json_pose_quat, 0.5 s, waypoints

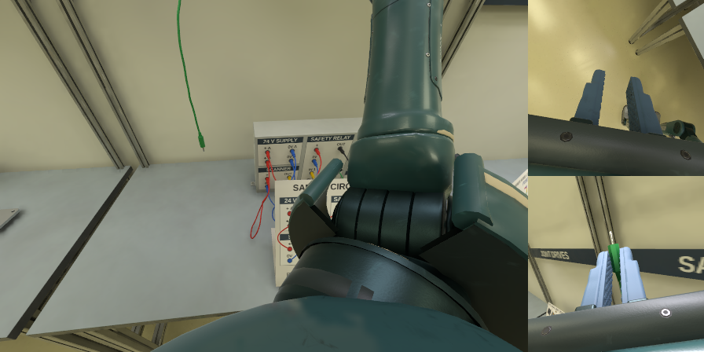R 489 -308 922, 97 -10 22, -10 -99 1, 10. L 339 423 366, 44 0 -90, -1 -100 0, 25. Base. Head -52 40. Camera 82 -67 583, 47 -60 -64, -79 -62 0
{"right": {"position": [0.489, -0.308, 0.922], "rotation": [0.043, 0.625, -0.027, 0.779], "gripper": 0.010}, "left": {"position": [0.339, 0.423, 0.366], "rotation": [0.001, 0.974, -0.003, 0.227], "gripper": 0.025}, "base": [0.000, 0.000, 0.000], "head": [-0.904, 0.699]}

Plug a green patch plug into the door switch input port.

{"right": {"gripper": 0.000}, "base": [-0.003, -0.006, -0.022]}
